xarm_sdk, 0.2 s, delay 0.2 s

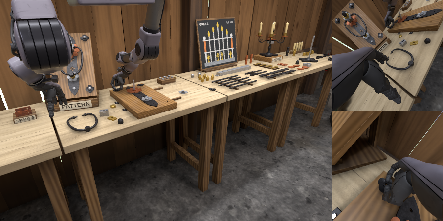R 531 -152 859, -6 24 -97, 96 27 1, 5, tips 16 32 108, 22 58 110, 5 45 64, -12 43 56, -28 40 51. L 160 220 973, 0 0 -100, -88 48 0, 96, tips 15 12 123, 26 -105 124, 5 -106 125, -16 -106 122, -40 -102 103. Base. Camera -742 254 1323, 77 -47 -43, -53 -85 -3
right.set_servo_cartesian([531.4, -151.6, 859.3, 179.6, -14.3, 105.7])
right.set_gripper_position(40)
right.move_thumb(15.6, 32.0, 108.4)
right.move_index(21.8, 57.9, 110.3)
right.move_middle(5.0, 45.1, 63.6)
right.move_ring(-11.8, 43.0, 56.2)
right.move_little(-27.7, 39.9, 51.0)
left.set_servo_cartesian([160.2, 219.8, 973.5, -179.9, 0.1, -118.7])
left.set_gripper_position(850)
left.move_thumb(15.0, 12.0, 123.1)
left.move_index(25.9, -105.4, 124.4)
left.move_middle(5.0, -106.2, 125.3)
left.move_ring(-16.1, -106.3, 121.7)
left.move_little(-39.7, -102.0, 103.2)
base.move(0.0, 0.0, 0.0)

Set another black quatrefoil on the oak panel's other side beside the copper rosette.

right.set_servo_cartesian([528.6, -158.3, 896.3, 179.6, -14.3, 104.2])
right.set_gripper_position(82)
right.move_thumb(15.6, 27.0, 108.5)
right.move_index(21.9, 63.4, 109.9)
right.move_middle(5.0, 44.1, 66.7)
right.move_ring(-11.8, 42.0, 58.2)
right.move_little(-27.7, 38.9, 53.0)
left.set_servo_cartesian([160.1, 219.9, 973.6, -179.9, 0.1, -118.7])
base.move(-0.1, -0.1, 0.0)
